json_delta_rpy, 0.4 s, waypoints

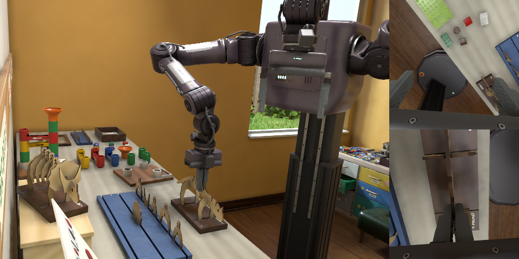R 329 -175 102, 0 0 -100, -94 33 0, 4. L 442 158 413, 0 0 -100, 50 -87 0, 110. Camera 1110 506 512, -71 -67 -21, -69 72 7

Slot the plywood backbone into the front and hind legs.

{"right": {"position": {"x": -0.3, "y": -0.2, "z": -0.6}, "rotation": {"roll": 0.0, "pitch": -0.1, "yaw": 0.5}, "grip": 0.14}, "left": {"position": {"x": -0.3, "y": -1.0, "z": 0.4}}}
